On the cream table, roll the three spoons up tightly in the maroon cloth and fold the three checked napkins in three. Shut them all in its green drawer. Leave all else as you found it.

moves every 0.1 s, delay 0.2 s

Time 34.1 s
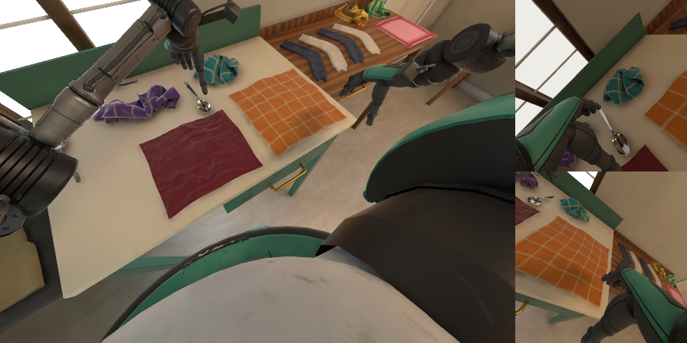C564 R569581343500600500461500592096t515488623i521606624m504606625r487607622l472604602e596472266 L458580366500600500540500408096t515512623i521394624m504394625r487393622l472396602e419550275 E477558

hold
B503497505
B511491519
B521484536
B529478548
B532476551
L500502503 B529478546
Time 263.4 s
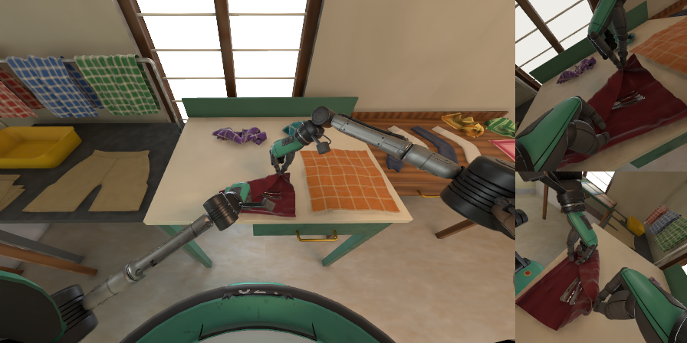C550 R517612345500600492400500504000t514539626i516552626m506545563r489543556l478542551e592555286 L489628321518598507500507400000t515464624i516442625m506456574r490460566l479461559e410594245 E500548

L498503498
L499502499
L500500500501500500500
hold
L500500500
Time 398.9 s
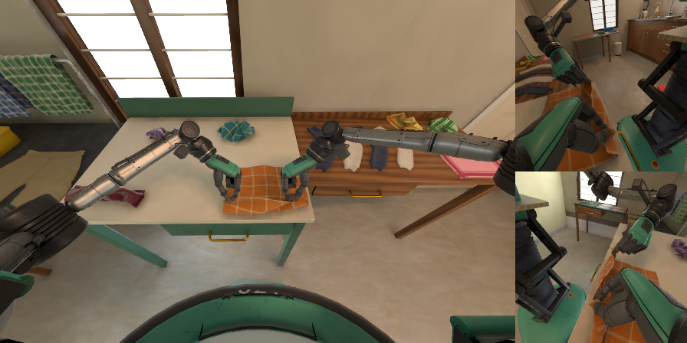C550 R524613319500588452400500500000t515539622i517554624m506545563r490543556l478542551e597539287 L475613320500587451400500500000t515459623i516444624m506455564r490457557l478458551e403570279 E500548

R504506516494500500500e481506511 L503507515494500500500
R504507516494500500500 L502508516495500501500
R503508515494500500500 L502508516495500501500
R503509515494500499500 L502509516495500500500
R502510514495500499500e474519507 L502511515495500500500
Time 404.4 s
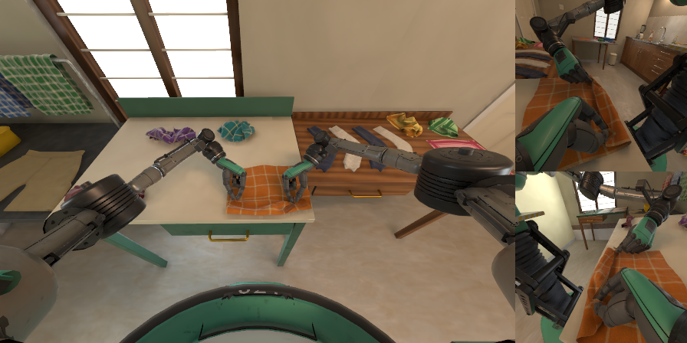C550 R528625325499572431400499501000t515539623i517554624m506545563r490543556l478542551e581555293 L477625328500572430400500500000t516459623i517444624m506455564r490458556l478458551e425571290 E500548

hold
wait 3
R500500501 L500500501i500504499r500500501
R500500502t501508498i501493498m500500502r500499502l500499501 Lt500499500i500502500m500500502r500501502l500501501
R500500502t500499500i499502500m500497505r500498506l500499503 L500500502t500505501i499497501m500503504r500502506l501502505
R501500502t500492502i499508502m500499509l501497506 Lt500510501i499493501m500501505r500501505l500501505
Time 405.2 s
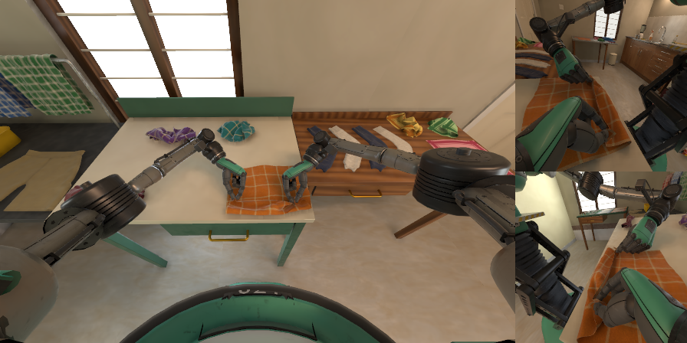C550 R528625325499572430400500501000t515539623i517554624m506545563r490543556l478542551e580555293 L477625328500572430400500500000t515459623i517445624m506455564r490458556l478458551e425570290 E500548

R501500502r500499507l501498507 L499500501t500507501i499495501m500500504l500501504
Rt500489501i499510501m500501505 L500500501t500509501i499492500m500500503r500500502
R500500501t500496500i499503500r500499503 L500500501t500503500i500497500m500500502r500500502l500500502
R500500501500499499500t500494500i499506500m500500502r500500501 L500500501t500507500i500493500m500500502r500500502
R500500501r500500501 Lm500500502r500500502l501500502
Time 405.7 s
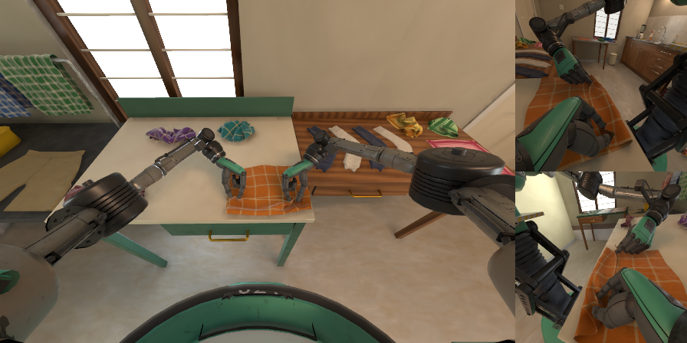C550 R528626326499572430400499501005t515533624i516561626m507544572r490540564l479539558e579556293 L477626329500572430400500500004t515467624i516439626m506457569r490459562l478460556e426570290 E500548

Li499496500m500500502r500500502
Lm500500502
L500499500m500500502r500501501l500501501
hold
hold
hold
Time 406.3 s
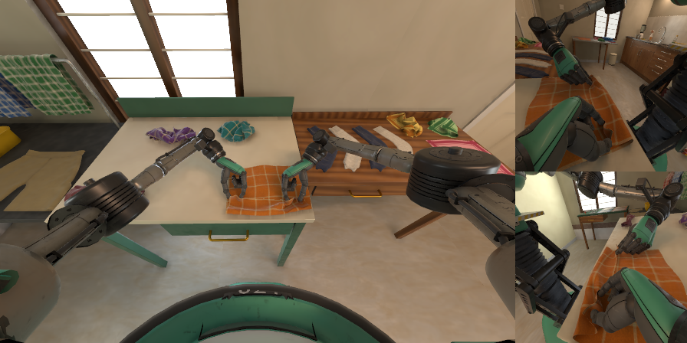C550 R528626326500572430400500500015t515526624i515568626m507544574r490540566l479539559e578556294 L477626329500572430400500500015t515475624i515432626m506457573r490459566l479461559e427570291 E500548

R501498505502501500500t500498500i500501500 L499499504503500501500t500501500i500499500
R502497511505501500500i500502500 L499497509506501501500t500503500i500498500
R503495516508500500500t500497500i500503500 L499495512508501500500i500498500
R502494517510500501500i500502500 L499494514509500500500i500498500
R502492519511500501500t500497500i500503500 L498493515511500500500t500503500i500497500
R502491519512500500500e506487502 L497491516513500500500t500502500
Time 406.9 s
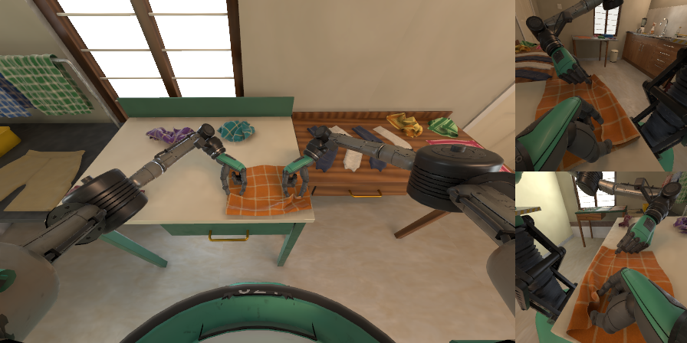C550 R529625331500577436400500500019t515523624i515570626m507544574r490540566l479539559e578555294 L476625333499577436400500501019t515477624i515430626m506457574r490460566l478461560e426569291 E500548

R502489520514500500500t500496500i500504500 L498489517514500500500t500504500i500496500
R502486521515500500500t500498500i500502500 L498486519515500500500t500502500i500498500e486492501
R503485521516500500500t500496500i500504500 L498485519516500500500t500504500i500496500e486491500
R502487521516500500500t500498500i500502500 L499486519516500500500t500502500i500498500e487493499
R502490522516500500500t500497500i500503500 L499491519515500500500t500503500i500498500
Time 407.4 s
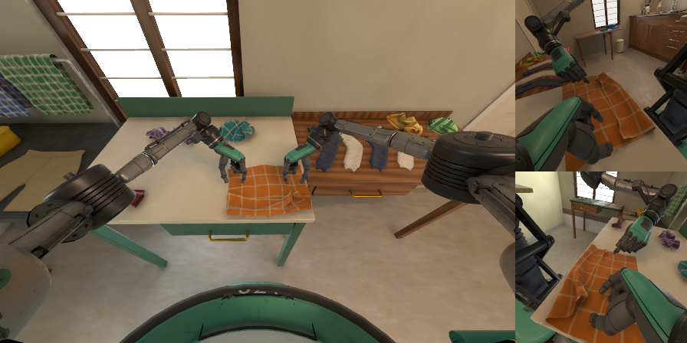C550 R530620342500590455400500500024t515520624i515574626m507544574r490540566l479539559e581549295 L475619343499590456400499501024t515481624i515425626m506457574r490460566l478461560e421566292 E500548

R502495521515500500500 L498495519515500500500
R503497522514500500500i500501500 L499497518514500499500
R502500521513500500500 L499499517513500499500
R502501519511500500500 L499501515511500500500
R501501517510500500500 L499502514510500500500
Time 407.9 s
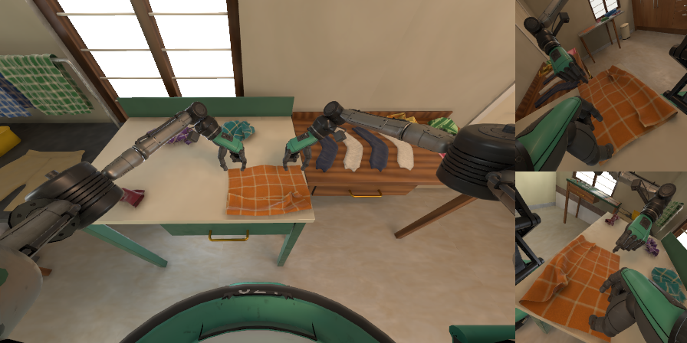C550 R531617354500598480400500501029t514517624i515577626m507544574r490540566l479539559e585545294 L475617353499598481400500501029t515484624i515423626m506457574r490460566l478461560e417564291 E500548

R502502516509500500500 L500502513509500500500
R502503514507500500500 L500502511507500500500
R501502508504500500500 L500501506504500500500
R500500503502500500500
hold
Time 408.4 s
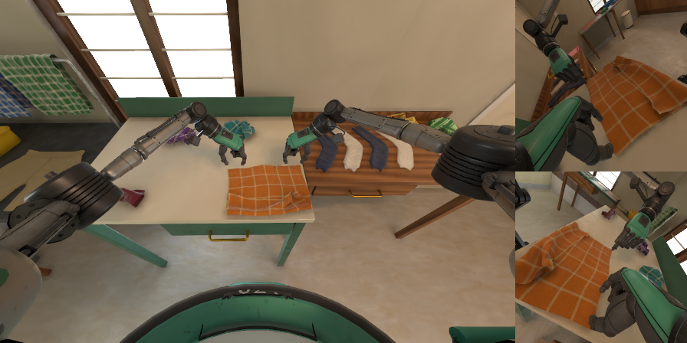C550 R532618362500600494400500501029t514516624i515577626m507544574r490540566l479539559e584545294 L475618360499600495400499501029t515484624i515423626m506457574r490460566l478461560e416564291 E500548

hold
R500498495500504500500t501501500i500499500 L498499495501500498500t500499500i500501500
R500496491500507500500e517491493 L497499491501500496500
R499494487500509500500t501506499i501494499m500500499r500500499 L496499488501499494500t501494499i501505499r500500499l501500499
R499494486500510500500t500502500i500497500m499500500r501500500 L496498487501499494500t500498500i500502500r500499500l501500500
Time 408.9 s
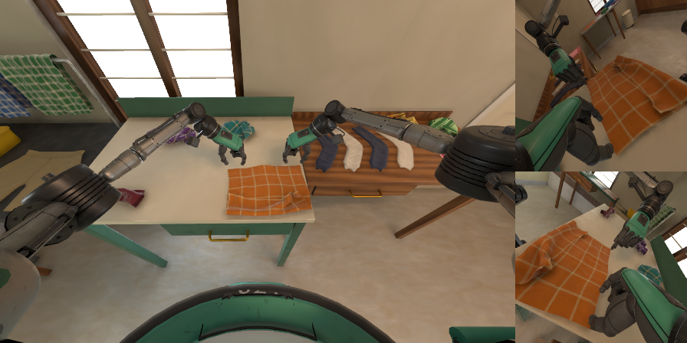C550 R532618362500600496400500504029t515517624i515577626m507544574r490540566l479539559e585545293 L474618360501600497400501501028t515483624i515423626m506457574r490460566l478461560e415564290 E500548

R499495485500512500500t500503500i500496500r500500499 L495499486500500494500t500497500i500504500
R500494484500512500500t500507499i500492499m500500498r500500498l500501498 L495499485500500493500t500493499i500508499m500500498r500499498l500499498
R500494484500513500500t500499500i500499500m500500501r499500500l500500501 L495499485501500492500t500499500i500501500m500499500r500501500l500499500
R500494484500514500500t500504500i500495499m501500500r499500500l501500500 L495499484501500492500t500495500i500505499m500500499r500500499l500500499
R499496482500515500500t500499501i500502501m500500502r500500502l500500501 L495499483501500492500t500502501i500497501m500500501r500500501l500500501
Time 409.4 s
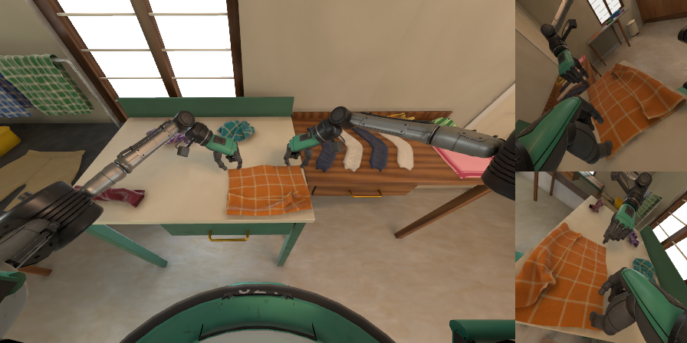C550 R532615355500600496403501523018t515523624i516569625m506544573r490540565l479539558e596540288 L472617353512599499401512500018t515477624i516431625m506457573r490459565l479461558e408568284 E500548

R499496483500515501500i499500500 L496499483500500492500t500501501m500500501r500500501e484504483
R499497483500515501500t500501500i500499500e513486489 L496500484500500492500
R500498483500516500500i500499500 L496500485500500493500i499500500
R500498483501517500500t500505499i500496499m500500499r500500499 L496501485500500493500
R500499483501518501500t500502500i500499500m500500499 L496501485500500492500
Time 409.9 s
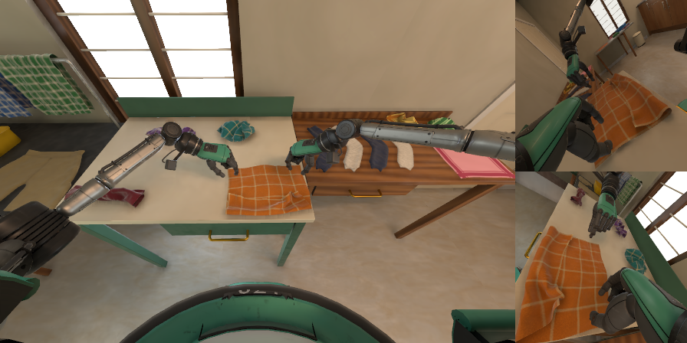C550 R531613346498600497412500548018t515523624i515569625m506543574r490540566l478539559e605534281 L471617345526597500403526500020t515478625i516428626m506457574r490460566l478461559e399571275 E500548

R499500483501518501500t500503500i500497500 L496502484500500492500
R499502483502519501500t500506499i501493499m500500498r500500498l501500498 L498502484500500492500
R499503483503520501500t499500500i499500500m500500501r500500501l501500500 L498503485500500492500
R500504484503520501500t500505499i500496499m500500499r500500499l500500499 L499503485500500492500
R500504486503519502500t500498501i499503501m500500502r500500501l500500501 L500504487500500493500
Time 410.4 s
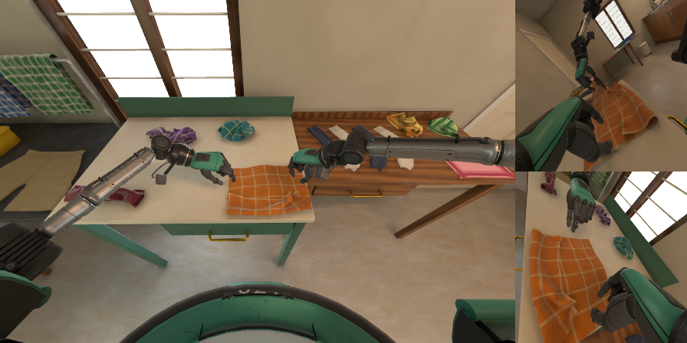C550 R531613338497600500431498573009t515529624i516564625m506543573r490540565l479539558e610530275 L470617337539592500408539500020t515478625i515429626m506457574r490460566l478461559e395574266 E500548

R500505487504517501500t500502500i500498500m500500501 L501505488500500494500
R499506489503515501500t500498501i500502501 L502505490500500495500
R500506492503512501500i500501500 L502506492500500496500
R500506495502509501500i500501500 L502506495
R500507497501507500500t500501500i500499500 L503506497t500499500
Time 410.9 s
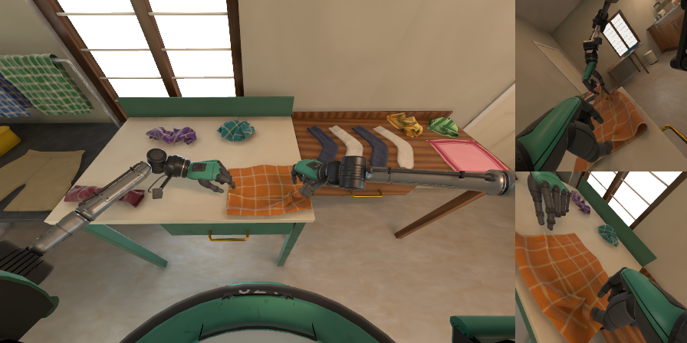C550 R531616331496600506456493590010t515529624i515565625m506543574r490540566l479539559e613537269 L470619331548588501412548500020t515478625i515429626m506457574r490460566l478461559e393576260 E500548

R499509498500505500500t500501500 L503509498
R499512498500504500500 L503512499i500501500
R500514499t500504499i500497499 L503514500
R500514499500501500500t499500500i500499500e496504504 L504513500500500499500
R500509500500501500500t500499500 L503508500
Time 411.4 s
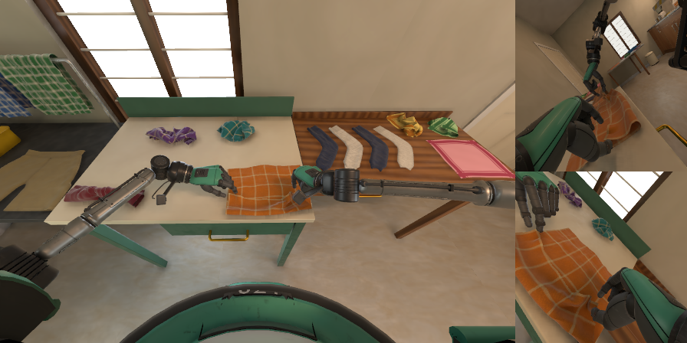C550 R531621330496600508466491594010t515529624i516565625m506543574r490540566l479539559e613541269 L472624330549587501413549500019t515477625i515429626m506457574r490460566l478461559e394578258 E500548

hold
Rt500499500
hold
Rt500502500i500499500 Lt500501500i500502500
Rt500504499i500496499m500500499 Lt501497499i501506499r500500499
Rt500501500i500498500m500501500 L500501500t500493499i501510498m500500497r500500497l500500497
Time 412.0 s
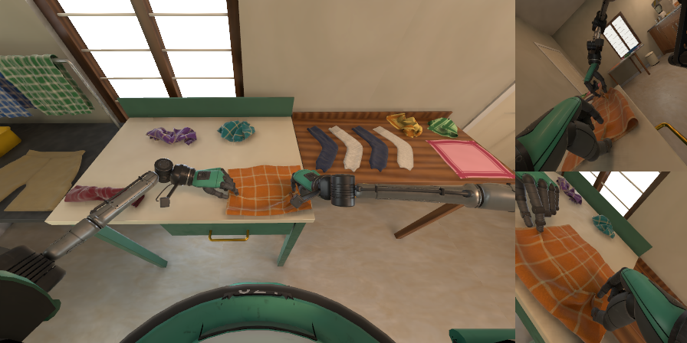C550 R531624330497600508467491594010t515529624i516564625m506543574r490540566l479539559e612543271 L472627330550587501413550500017t515475624i515429626m506457574r490460566l478461559e396580259 E500548

Rt500502500i500498500 Lt500490498i501511497l501500497
R500500500t501505499i501495499m500500499r500500498l500500499 L500499501t501491498i501508498m500500497r500500497
Rt500499500i500499500m500500501r500500501l500500501 Lt501493499i501506499m500500497r500500497l501499498
Rt500499500i500501500r500500501l500500501 Lt500507502i499493502m500500502r500500502l500500502
Ri499503501m500500501r500500501 Lm500500502r500499503l500500502
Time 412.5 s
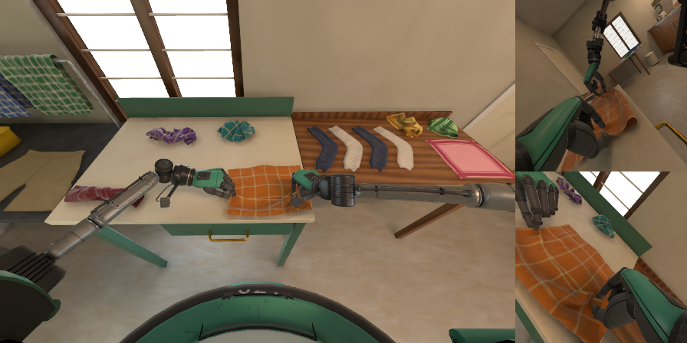C550 R531624330497600508467491594003t516534624i516559625m506544573r490540565l479539559e612543270 L472627330550587501413550500000t516464622i516442623m507457571r490460563l479461556e396580259 E500548

Ri499500500 Lt499506502i499495502m500500504l500501503
Rt500504499i500495498m500500498r500500499l501500499 L500500500r500500502
Rt500500501i500499500m500500499r499500500 Ll500500501
Rt500504499i500496499r500500499l500500499 Ll500500501
Rt501507498i501494498m500500497r500500497l500500497 L501500500
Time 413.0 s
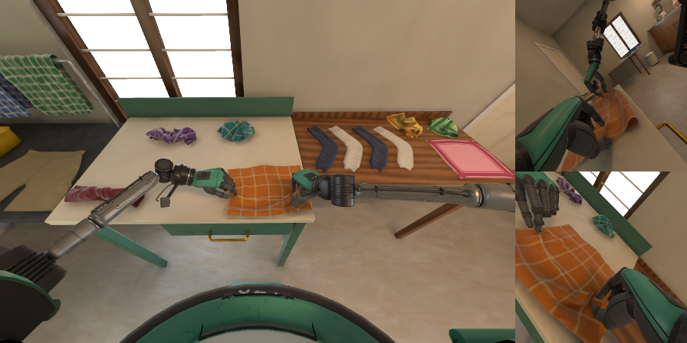C550 R531624330497600508467491594003t515533623i516558624m507544574r490540566l479539560e612543270 L472627330550587501413550500009t515471625i516436625m507457574r490460566l479461559e396580259 E500548

Rt500499500i500502500m500500501r500500501l500500501
Rt500501500i500501500m500500501r500500501l500500501 Lt500497499i500503499
Rt500503500i500498500m500500499r500501499l500500499 L500501500t501493498i501507498m500500499r500500498l500500498
R500500500t500508498i501492498m500500497r500500497l501500497 Lt501489497i501511497m500500497r500500497l501500497
Rm500500497r500500497l501501497 Lt501490497r500500497
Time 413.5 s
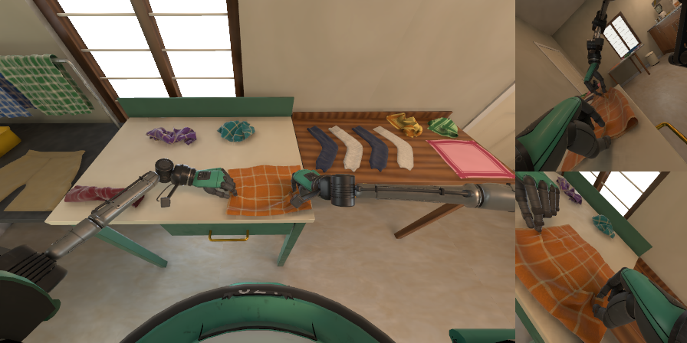C550 R531624330497600508467491594000t515536623i516558624m507544574r490540566l478539559e612543271 L473627330550587501413550500007t515469624i516438625m507457574r490460566l479461560e396580259 E500548

Rt499497501i499505501m500500503r500500502l500500502 Lt499504501i499495501m500500502r500500502l500500502
Rt500501500i500501500m500500502r500500502l500500502 Lt499502501i499497501m500500501r500500501l500500501
Rt500505499i500496499m500500499r500501499l500500499 L500500500t499507502i499494502m499500503r500500502l500500502
Rt501508498i501493498r500500497 Lt500499500i500502500m499500500
Ri501494498m500500497 Lt501494498i501506498m500500497r500499498l500499498
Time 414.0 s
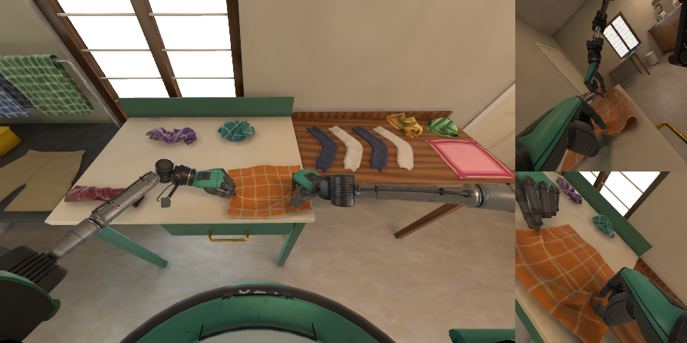C550 R531624330497600508467491594000t515538623i516556624m507544573r490540565l479539558e612543271 L473627330550586501414550500000t515464623i516442624m507457573r490460565l479461559e396580259 E500548

Rt501507498i501493498m500500497r500500497l501501498 Lt500499501i500501501m500500501r500500501l500500501
Rm500500497l501501498 L500500500t500500501i500499500m500500501r500500501l500500501
R500500500m500500497r500500497l501501498 L500501501t499504502i499496502m500500502
Rt500508497m500500497r500501497l500500498 Lt500499500i500501500
Ri501493497m500500497l500500498 L500500500t501495499i501505499m500500498r500500498l500500498
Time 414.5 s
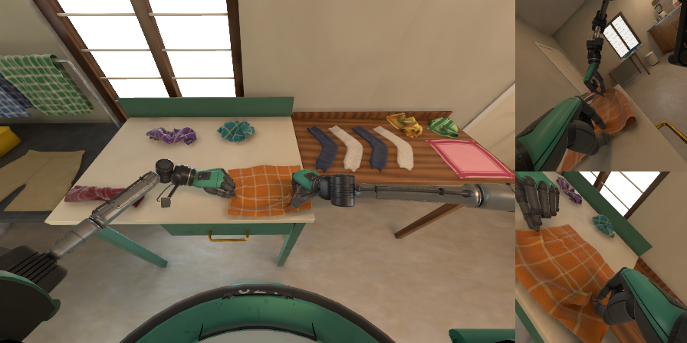C550 R531624330497600508467491594000t515539623i516554624m507544568r490541560l479541554e612543271 L473628330550586501414550500000t515463624i516443624m506457574r490460566l479461559e396580259 E500548

Rm500500497r500501498l500500498 Lt500501500i500500501m500500501r499500500l501500500
Rt501509497m500500497l500501498 Lt499500500i500499500m500500501
Rm500501498r499501498 L500500500t500497499i500502499m500499500r500499500l501500500
Lt500497500i500504500m500499500r500500501l500500501
R500500500r500501499 L500501501t500497501i500502501
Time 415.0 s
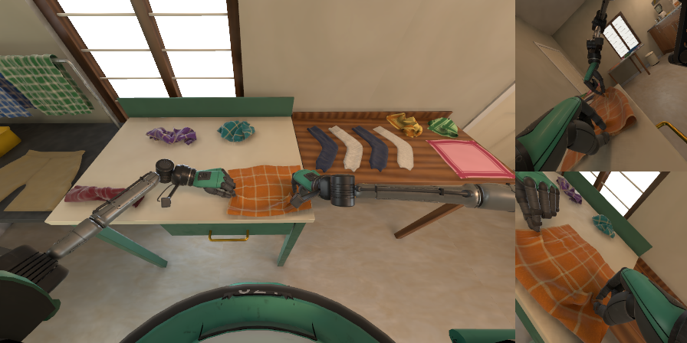C550 R531624330497600508467491594000t515539623i516554624m507544564r490542557l478541551e612543271 L473628330550586501414550500000t515463624i516443625m506457574r490460566l479461559e397580259 E500548

Li500502501m500500501
Rr500501500 Lt500497500i501505499
Lt500494500
Li501505499
Lt500494499
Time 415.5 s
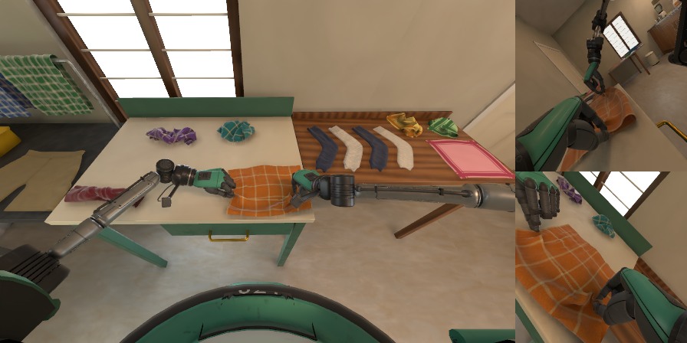C550 R531624330497600508467491594000t515540623i516554624m507545563r490543556l478542551e612543271 L473628331550586501414550500000t515460625i516447626m506456574r490460567l479461560e397581259 E500548

Lt500494499
Lt501495498r500500499l500500499
Lt501490497i501509497m500500498r500500498l500500498
Lt501484494i502515494m500500497r500500497l501500497
Lt501484495m500500497r500500497
Lt502484495m500500497r500500497l501499497
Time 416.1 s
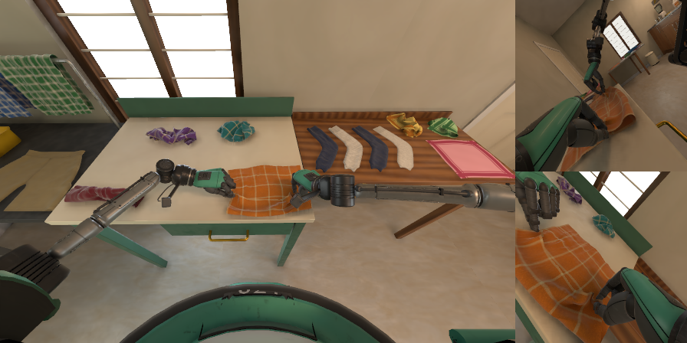C550 R531624330497600508467491594000t515540623i516554624m507545563r490543556l478542551e612543271 L473628331550586501414550500000t515458625i517447626m506456574r490460566l478461559e397581259 E500548

Lm500500497r500500497
Lm500500497r500500497l500500498
Lm500500497r500500497l500500498
Lm500500497l500500498
Lm500500497r500499497l500499498
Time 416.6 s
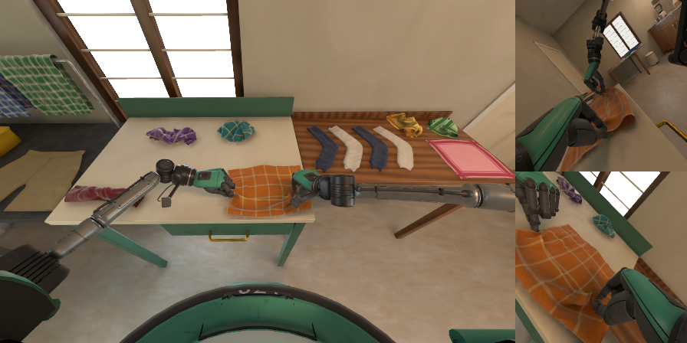C550 R531624330497600508467491594000t515540623i516554624m507545563r490543556l478542551e612543271 L473628331550586501413550500000t514457625i516448626m506456569r490460561l479460555e397581259 E500548

Lm500500497l500499498
Lm500500497r500499498l500499498
Lm500499498r500499498
Lm500499498r500499499l500499499
Lr500499499
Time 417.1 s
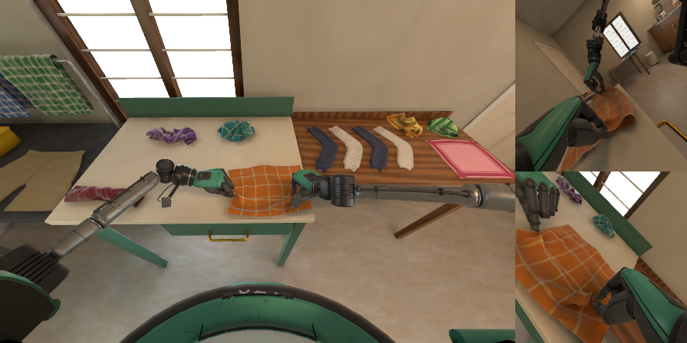C550 R531624330497600508467491594000t515540623i516554624m507545563r490543556l478542551e612543271 L473628331550587501413550500000t514457625i516448626m506456564r490459557l478459552e397581259 E500548

Lr500498499
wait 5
R502500502498499499500 L500498500
R503500504496498498500 L500497501
R504499506495498497500 L499495502
R504499507494497497500 L499495503
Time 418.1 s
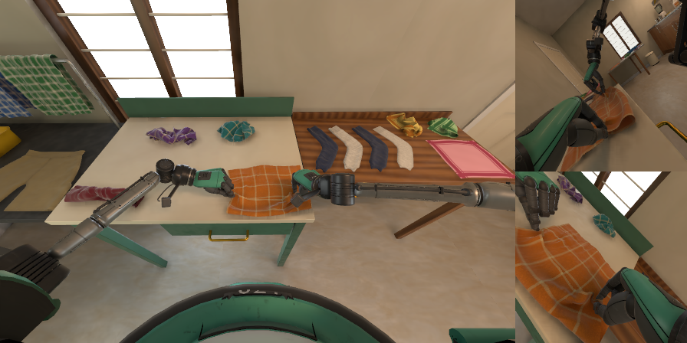C550 R531624330497600506466493594000t515540623i516554624m507545563r490543556l478542551e611542271 L473628331550586501414550500000t514457625i516448626m506455562r490457556l478458551e397581259 E500548

R505499508493497497500 L498495503
R506499509492496496500 L498497503
R506499509491496496500 L498498503
R505499509491496496500 L499499504
R506500509492496496500 L499499505
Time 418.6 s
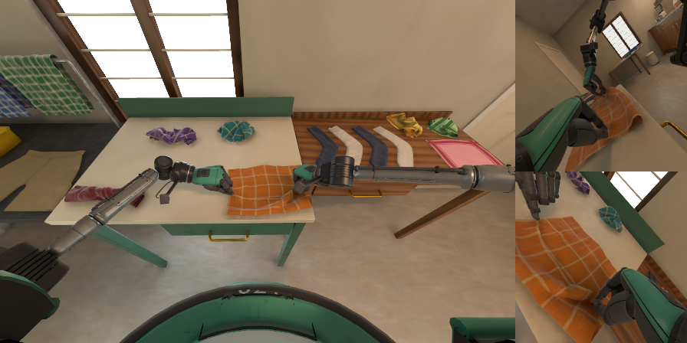C550 R534624333502600496461505592000t516540623i516554624m507545563r490543556l478542551e609539275 L472626332550587501413550500000t514457625i516448626m506455562r490457556l478458551e397580260 E500548

R505501509492495496500 L498500506
R505502509492495496500 L498500506
R505503508492495496500 L498501505t501500499i500502500m500501503r500501503l501501502
R505503508493496496500 L499501505t501501499i500501500m500501506r500502506l501502504
R505503507493496496500 L499501505t501498498i501504499m500501508r500502507l501502506
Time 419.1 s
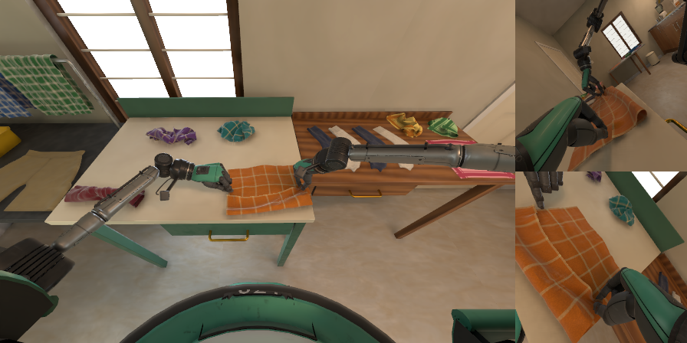C550 R537625337511597480454522586000t516540623i516554624m507545563r490543556l478542551e605535280 L471626335550586501414550500000t514457625i516448626m506455562r490457556l478458551e398580262 E500548

R504503506494497496500 L499501505
R504502504496497497500 L499501504t501494498i501505499
R502501502498498498500e495497505 L499501502m500501500r499500500l500500499
R501500501 Lm500500499r500500499
Lm500500498r500500498
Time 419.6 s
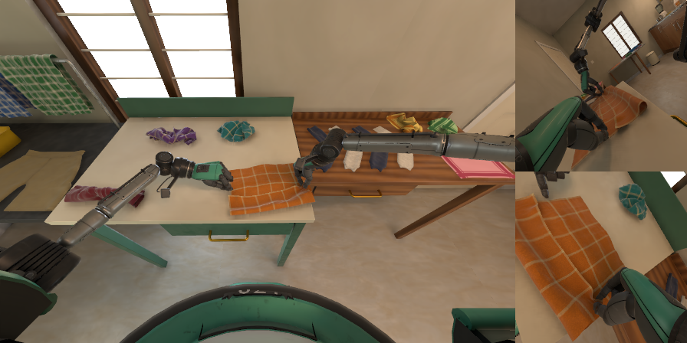C550 R539626340517594472451533581000t516540623i516554624m507545563r490543556l478542551e601534285 L470627337550586501414550500000t514459625i517448626m506456571r490459563l479460557e400580264 E500548

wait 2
Lm500500499l500499499
Ri501493498 Lt501495498
R500500500
R501500501t500507498i501494498m500500501l500500501 Ll501500500
R501500502t500502499i500499499m499500503r500498503l501499503 Li501504499
R501500502t500493501i499507501m500497507r500499505l501498507 Lr500500499
R501499501t500491501i499509501m500499505r500498506l500498504
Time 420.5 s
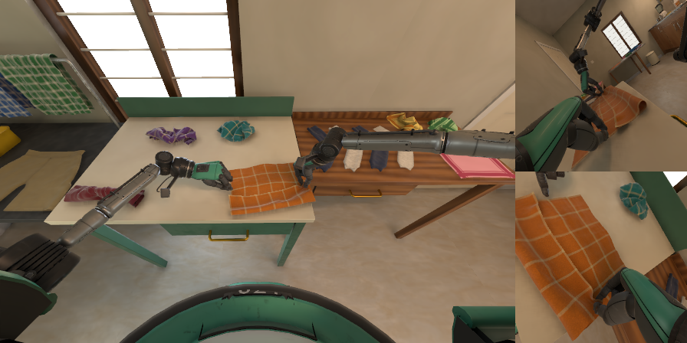C550 R540626340518594471451534580000t515539623i516554624m507545563r490543556l478542551e600533286 L470626337550586501414550500000t514459624i517448626m506456568r490459561l478459555e399580264 E500548

R501499501t500491501m500500503
Rm500500502r500500502l500500502 Lt500496498
Rm500500502r500500502 Li500503499
Rm500500502r500500502
Rm500500502r500500502l500500502
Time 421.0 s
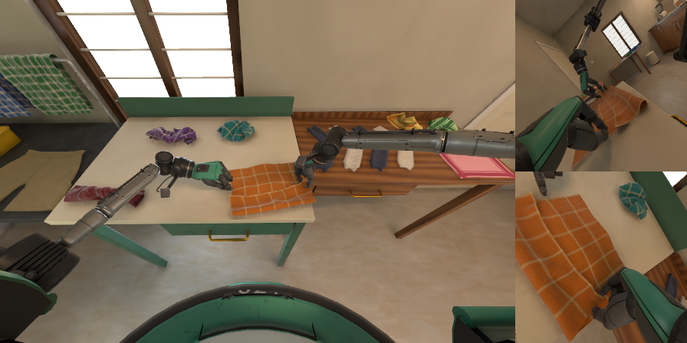C550 R540626341518594471451534580008t515531624i516563625m507544570r490541563l478539556e600533286 L470626337550586501414550500000t514459624i517448626m506456568r490459560l479460555e399580264 E500548

Rm500500502r500500502 Li501502499
Rm500500502l501500501
Rm499500502
Lt501496499i500499500m500500501r500500501
Ll500501501
Lm500500502r500500502
Rt500499500i500501500 Lt500496498l500500501
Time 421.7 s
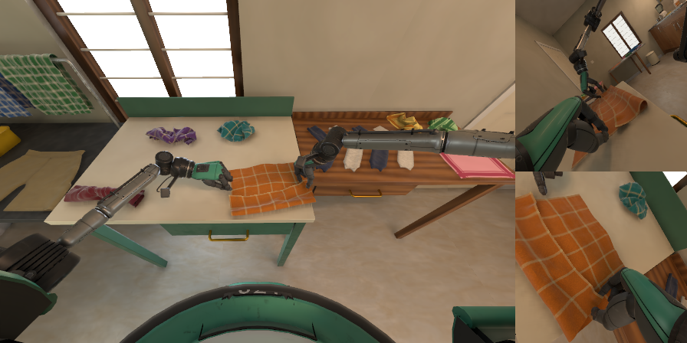C550 R540626341518594471451534580008t515530624i516564625m506543574r490541566l479540559e600533286 L470626337550586501414550500000t514461624i518451625m506456569r490459561l479460555e399580264 E500548

R500497501500497501500 L500498501500500502500t500497499i500497501l500500501e497495503
R499494504501494502500t500498500i500502500 L501495503499499504500t500499499i500496501m500500502r500500502l500500502
R499491506502491502500 L502491505499499505500t500506500i499489502m500500504l501501503
R498490507503489502500t500498500 L502491505500499506500t500505500i499490501r500500502
R498489507503487503500t500498500i499502500 L502491506500499507500t500507500i498488501r500500502l500500502
R497489508504486504500 L502490507500498508500t500503500i498491500l500500501
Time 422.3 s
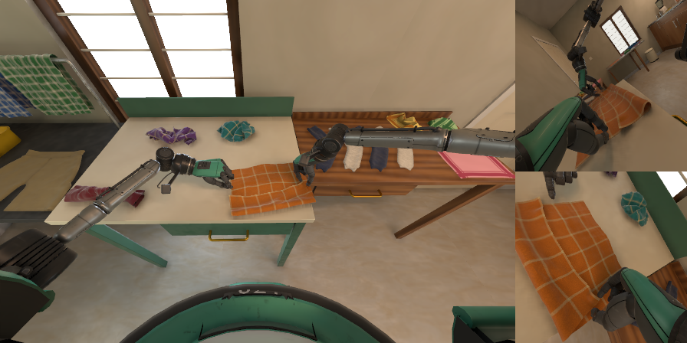C550 R540624343519595475443531576011t515528624i516565625m506543574r490541566l479540559e600533285 L471624338546589500411546499000t514464624i518447626m506456573r490459564l479461558e398578265 E500548

R497491510504485504500t500497500i499503500 L503491508500498508500t500503500i498493499
R498493511504484504500t500499500i500502500 L503493509500498508500t501501500i499495499
R497496512504483504500t500497500i500504500 L504495510499498508500t501503500i500497499
R497498512504482504500t500499500i500501500 L504498510499498509500t501501500i500499499
R496500513504482505500t500496500i500503500 L504499511500498509500t500506500i499494499
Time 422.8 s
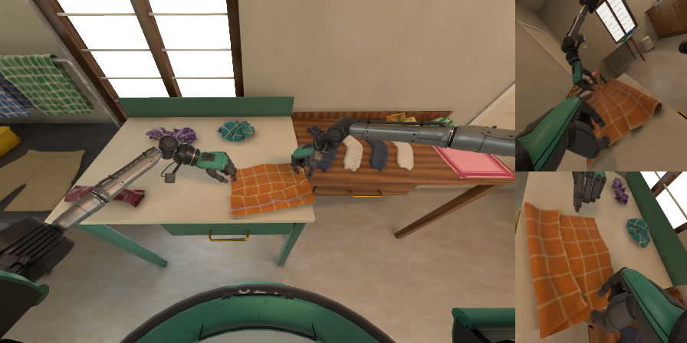C550 R538619348517598486423522560015t515525624i515568625m506543574r490541566l479540559e601534285 L471621342533594501406533496007t515469624i516437626m506456574r490459566l479461560e398574269 E500548

R496500513504482505500t500498500i500501500 L504499512500497508500t500502501i499497500
R495501513504482504500t500497500i500504500 L504499512501497508500t500506500i499493500
R496501514504481504500t500499500i499501500 L503500512501497508500t500502500i500498500
R496502514503482504500t500497500i499503500e487510508 L504501513501498508500t500507500i500493500
R496502514503483504500t500499500i500501500e485510509 L504501513500498507500t500502500i500498500
